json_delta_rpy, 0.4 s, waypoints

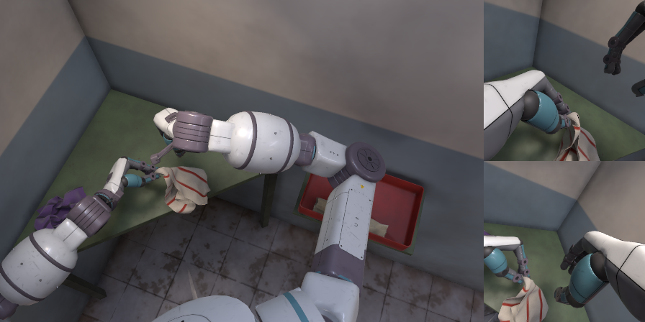R 681 -115 268, 1 2 -100, 99 14 1, 41, tips 22 27 153, 30 89 154, 6 89 154. L 679 -30 144, 0 -77 -64, -100 -1 1, 0, tips 20 -50 154, 30 -62 155, 6 -58 153. Base. Camera 111 -87 1286, 40 -16 -90, -38 -92 0

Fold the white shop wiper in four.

{"right": {"position": {"x": -3.8, "y": -27.0, "z": -1.7}, "rotation": {"roll": 7.9, "pitch": 0.9, "yaw": -1.4}, "thumb": {"thumb_x": 0.2, "thumb_y": 0.1, "thumb_z": 0.1}, "index": {"index_x": -0.2, "index_y": -0.1, "index_z": 0.2}, "middle": {"middle_x": 0.1, "middle_y": 0.4, "middle_z": 0.0}}, "left": {"position": {"x": -1.9, "y": 13.4, "z": 22.9}, "rotation": {"roll": 1.3, "pitch": 0.0, "yaw": 0.0}, "thumb": {"thumb_x": 4.2, "thumb_y": -28.3, "thumb_z": -11.5}, "index": {"index_x": -2.3, "index_y": 19.4, "index_z": -8.5}, "middle": {"middle_x": 0.4, "middle_y": 6.2, "middle_z": -3.6}}, "base": {"forward": -0.1, "left": 0.1, "turn_left": 0.0}}
